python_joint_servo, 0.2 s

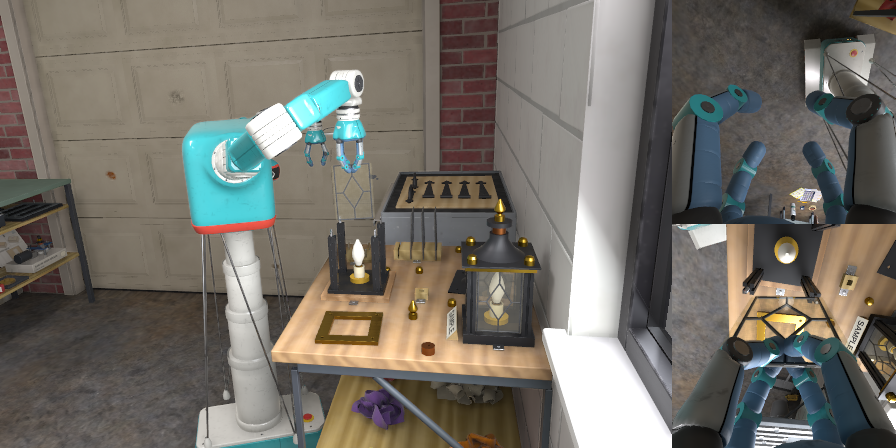R joints 86 97 -56 121 -62 103 -73, 323 -370 365, 0 0 -100, 53 -85 0, 2, tips 0 -7 123, 7 0 122, 0 8 122, -8 0 123. L joints 54 83 -34 131 -78 101 12, 325 332 256, 0 1 -100, 64 -76 -1, 50, tips 0 31 124, 32 0 123, 0 -32 123, -32 0 123. Torso joints 524. Base. Camera 60 -1722 645, 15 94 -30, 98 -17 -6
right.servo_j([1.500, 1.698, -0.970, 2.120, -1.075, 1.795, -1.268])
right.gripper.move(0.002)
right.move_thumb(0.000, -0.007, 0.123)
right.move_index(0.007, 0.000, 0.122)
right.move_middle(0.000, 0.008, 0.122)
right.move_ring(-0.008, 0.000, 0.123)
left.servo_j([0.942, 1.451, -0.594, 2.290, -1.357, 1.767, 0.211])
left.gripper.move(0.050)
left.move_thumb(0.000, 0.031, 0.124)
left.move_index(0.032, 0.000, 0.123)
left.move_middle(0.000, -0.032, 0.123)
left.move_ring(-0.032, 0.000, 0.123)
torso.move(0.524)
base.move(0.000, 0.000, 0.000)

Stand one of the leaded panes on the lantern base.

right.servo_j([1.463, 1.739, -0.985, 2.157, -1.093, 1.748, -1.181])
right.gripper.move(0.000)
right.move_thumb(0.000, 0.009, 0.112)
right.move_index(-0.014, -0.002, 0.107)
right.move_middle(0.000, -0.014, 0.107)
right.move_ring(0.015, -0.002, 0.107)
left.move_thumb(0.000, 0.032, 0.123)
left.move_index(0.032, 0.000, 0.122)
